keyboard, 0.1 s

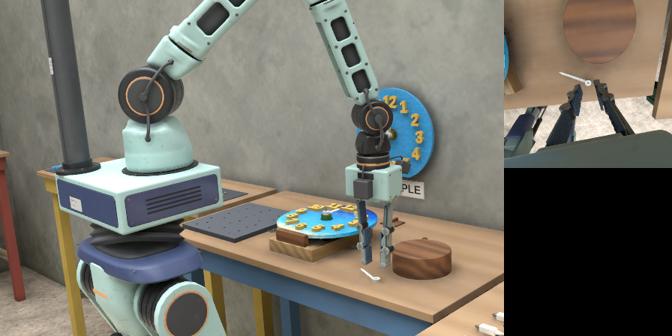R 209 477 1278, -1 100 1, 77 1 -64, 30. Base. Camera 535, -2 21 98, 100 8 0

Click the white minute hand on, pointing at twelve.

> f3 s1
